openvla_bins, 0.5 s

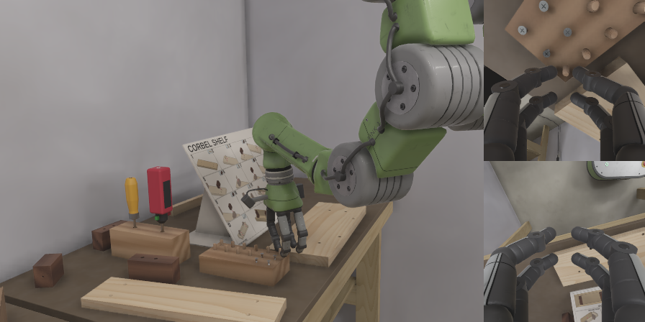R 448 -22 1234, 4 98 17, -68 15 -72, 17, tips 18 -17 147, 18 16 146, -18 16 146, -18 -16 146. L 102 188 1000, 14 97 21, -29 -16 94, 17, tips 18 17 147, 18 -16 146, -18 -16 146, -18 16 146. Base. Camera 420, -4 -98 -17

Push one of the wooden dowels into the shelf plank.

128 128 128 128 128 128 35 128 128 128 128 128 128 128 128 128 128 128 128 128 128 128 128 128 128 35 128 128 128 128 128 128 128 128 128 128 128 128 128 128 128
